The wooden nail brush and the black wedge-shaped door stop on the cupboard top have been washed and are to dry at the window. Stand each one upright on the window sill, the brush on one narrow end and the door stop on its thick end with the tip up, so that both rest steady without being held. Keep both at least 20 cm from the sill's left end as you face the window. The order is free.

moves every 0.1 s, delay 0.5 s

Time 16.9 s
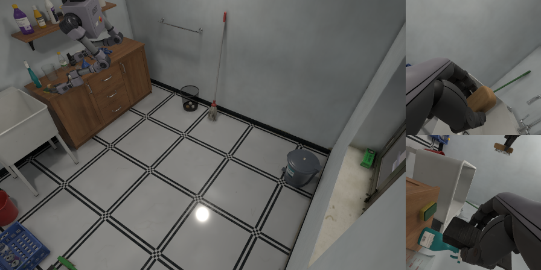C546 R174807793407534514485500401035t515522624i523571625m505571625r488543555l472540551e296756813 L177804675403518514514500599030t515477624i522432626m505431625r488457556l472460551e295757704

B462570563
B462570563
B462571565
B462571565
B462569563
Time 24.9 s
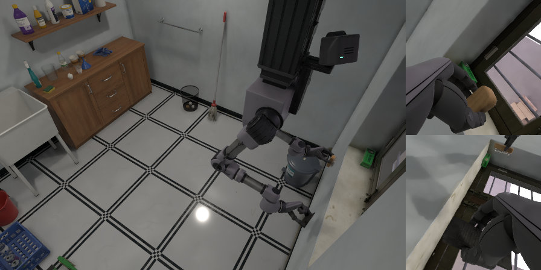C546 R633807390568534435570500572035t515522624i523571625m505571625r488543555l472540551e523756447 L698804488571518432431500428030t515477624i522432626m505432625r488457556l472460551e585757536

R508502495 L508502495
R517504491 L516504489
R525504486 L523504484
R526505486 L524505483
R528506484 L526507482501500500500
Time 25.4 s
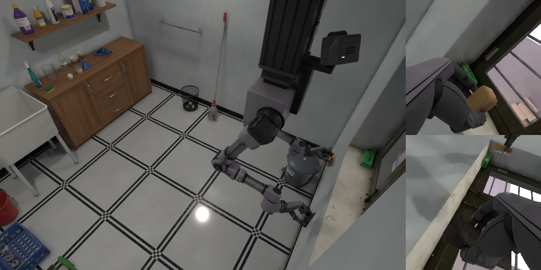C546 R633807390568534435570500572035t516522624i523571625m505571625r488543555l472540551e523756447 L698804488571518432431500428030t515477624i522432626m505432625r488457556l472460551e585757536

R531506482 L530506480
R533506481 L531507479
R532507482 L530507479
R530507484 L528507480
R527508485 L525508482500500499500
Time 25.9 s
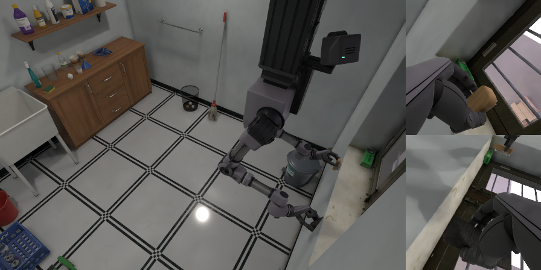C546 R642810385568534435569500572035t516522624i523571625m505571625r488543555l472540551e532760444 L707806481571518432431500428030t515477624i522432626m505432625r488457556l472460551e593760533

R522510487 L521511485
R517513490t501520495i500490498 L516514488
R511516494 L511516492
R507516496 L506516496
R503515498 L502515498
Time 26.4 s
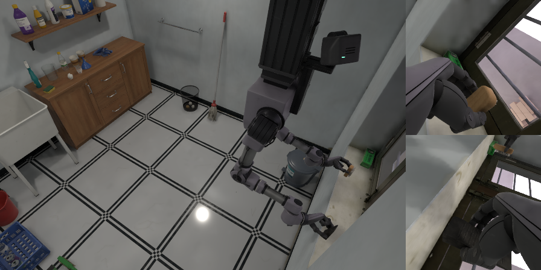C546 R658813376568534435570500572035t516522624i523571625m505571625r488543555l472540551e548765436 L722810471571518432431501427030t515477624i522432626m505432625r488457556l472460551e608765524

R501513499 L501513500
R500510500 L500510500
R500507500 L500507500
hold
L500501500501500500500
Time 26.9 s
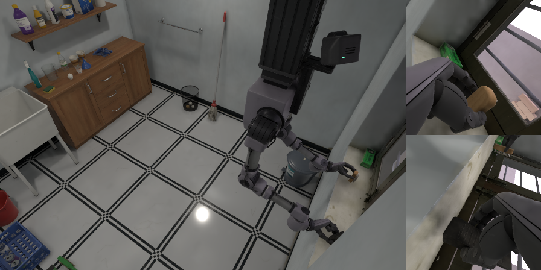C546 R665821372568534435570500572035t515522624i523571625m505571625r488543555l472540551e558766428 L729818466572517432431501428030t515477624i522432626m505432625r488457556l472460551e620766514

hold
R499500500
hold
hold
hold
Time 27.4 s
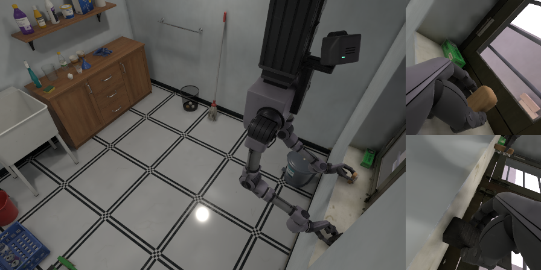C546 R665824372568534435570500572035t515522624i523571625m505571625r488543555l472540551e558766426 L729820466572517432431501428030t516477624i522432626m505432625r488457556l472460551e621766513

R499500500
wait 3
R500501500
R500502500
R499503500 Lt501478494i499512497
hold
hold
Rt502515497i500492499m500493499 Lt500483496i499509498m500506498
Rt501505499i500497499m500498499 Lt500494499i500503499m500502499
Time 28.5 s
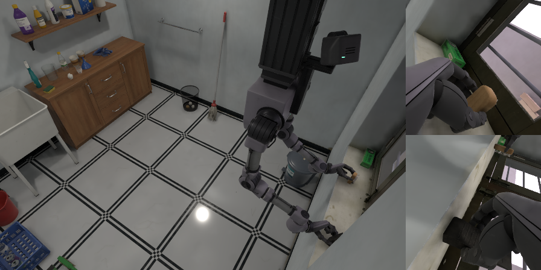C546 R665824371568534435570500572035t515522624i523571625m505572625r488543555l472540551e558766426 L729820466572517432431502428030t516477624i522432626m505432625r488457556l472460551e621766513

Rt500499500i500501500m500500499 Lt500501500i500499500m500499500
Rm500501500
Ri500501500 Lt500501500
Rt501500500m500501500 Li500499500m500499500
R500501500t501498500i500502500m500502500 Lt500503500i500497500m500497500
Rt501494500i501507500m500507500r500499503l500499502 Lt500506500i501492500m500493500r500501503l500501502
Rt501490500i501511500m500510500r500499505l500499504 Lt499509500i501490500m500491500r500502506l500501504
Rt500491500m500509500r500499505l500499504 Li501492500m500492500r500503507l500501504
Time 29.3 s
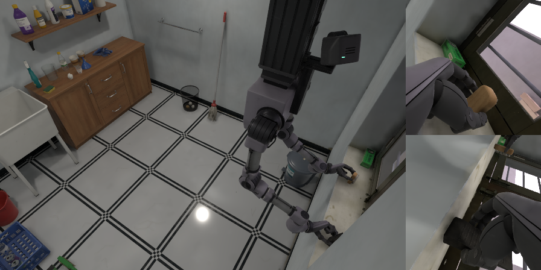C546 R665825372568534435570500572039t514519624i523573625m505573624r488543555l472540551e558766426 L729821466572518432431502428034t516479624i523430626m505430625r488457556l472460551e621766513

Rr500499506l500499505 Lt499503500m500495500r500501506l500501505
Rr500499505l500499504 Lr500500504l500501504
Rr500499504l500499503 Ll500501504
Rl500499502 Lr500500502
R499500501 L499500501
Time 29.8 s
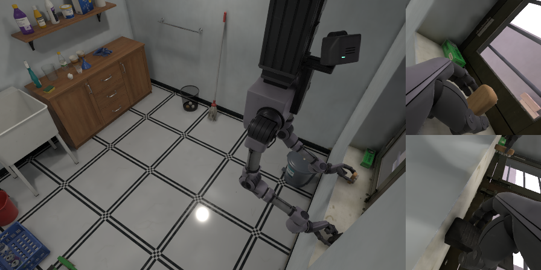C546 R665825372568534435570500572059t515510624i524584625m505584625r488542560l473539555e558766426 L729821466572518432431502428052t515488625i523420626m505420625r489460561l473461554e621766513

R495497505r500500501 L495499505
R489495510 L489498510
R483493516 L482497517
R480491520 L478495520
R475488523 L474493524
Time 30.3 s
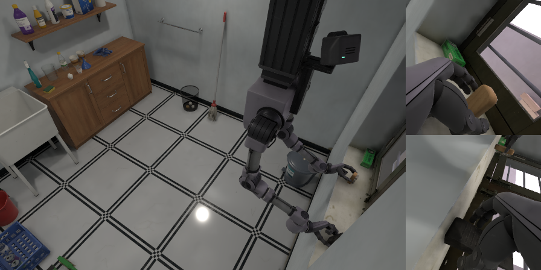C546 R665825372568534435570500572062t514508624i524585625m505585625r489540565l473537559e558766426 L729821466572517432431502428055t515488625i524419626m505418625r489460566l473462560e621766513

R471486525 L470491526
R467485525 L466489527
R466486524 L466487525
R469487521 L469487521
R472489519 L472488518
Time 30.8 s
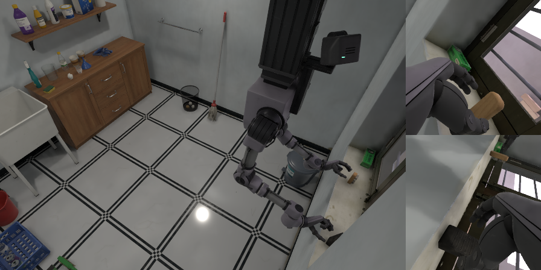C546 R658822379568535435569500572062t514508624i524585625m505585625r489540566l473537559e552766433 L721819473572518432431502428055t515488625i524418626m505418625r489460566l473462560e614766519

R478491515 L478490515
R483493512 L483493512
R491496507 L490496507
hold
hold
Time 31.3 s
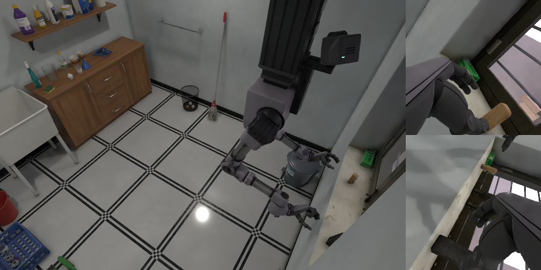C546 R642814391567535435569500572062t514508624i524585625m505585625r489540566l473537559e535761446 L704813486571518432431502428055t515488625i524418626m505418625r489460566l473462560e596762531

R500500499
hold
hold
hold
hold
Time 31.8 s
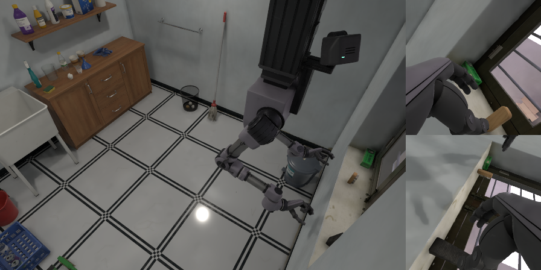C546 R636812395568534435570500572062t514508624i524585625m505585625r489540566l473537559e528757451 L698810490572518432431502428055t515488625i524418626m505418625r489460566l473462560e588758535

hold
hold
hold
hold
hold
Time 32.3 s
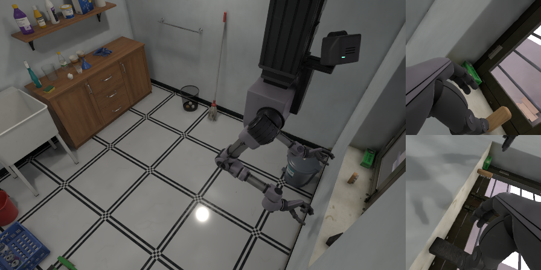C546 R635812395568534435569500572062t514508624i524585625m505585625r489540566l473537559e528757451 L698810490572518432431502428055t515488625i524418626m505418625r489460566l473462560e588758535

hold
hold
hold
hold
hold
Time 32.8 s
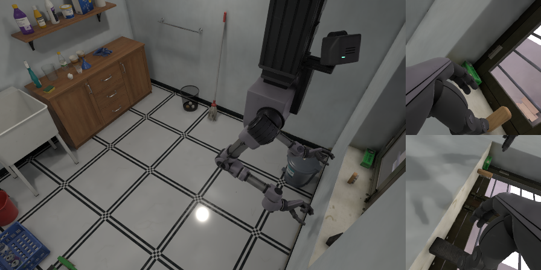C546 R635812395568534435569500572062t514508624i524585625m505585625r489540566l473537559e528757451 L698810490572518432431502428055t515488625i524418626m505418625r489460566l473462560e588758535

done
